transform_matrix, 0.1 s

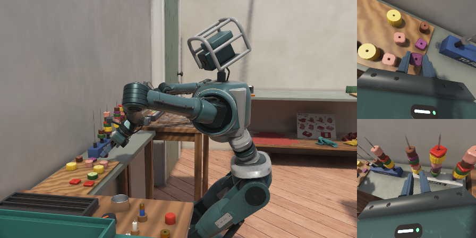R 528 -281 950, 79 35 -50, 41 -91 -1, 16. L 521 168 832, 67 13 -73, 19 -98 0, 31. Base. Camera -26 1418 1264, 17 -96 -21, -99 -17 0
right matrix: 0.461 0.406 0.789 0.528 0.199 -0.914 0.354 -0.281 0.865 -0.006 -0.503 0.950; gripper: 0.016
left matrix: 0.717 0.188 0.671 0.521 0.137 -0.982 0.128 0.168 0.684 0.000 -0.730 0.832; gripper: 0.031
base: 0.000 0.000 0.000

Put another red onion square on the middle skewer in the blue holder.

left matrix: 0.722 0.164 0.672 0.527 0.120 -0.986 0.112 0.143 0.681 0.000 -0.732 0.874; gripper: 0.028
